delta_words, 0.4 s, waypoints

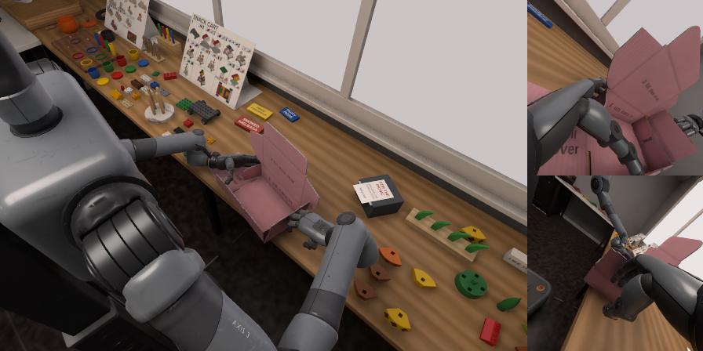R 103 808 408, -21 95 23, -63 -31 71, 46, tips 17 17 124, 26 78 125, 6 80 125, -16 82 121. L -57 845 663, 57 6 -82, -82 -7 -58, 96, tips 24 34 109, 31 -124 111, 6 -126 112, -20 -126 108. Base. Camera 1710, 0 79 62, 100 0 0

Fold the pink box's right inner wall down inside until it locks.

R left 28 up 5 away 31 tipaway 4 cw 5 tipleft 3 open 7t500495500i501503500m500502500r500500500 L down 3 near 1 tipaway 1 tipright 1t492498501i501502500m500500499r500500500 B500500500
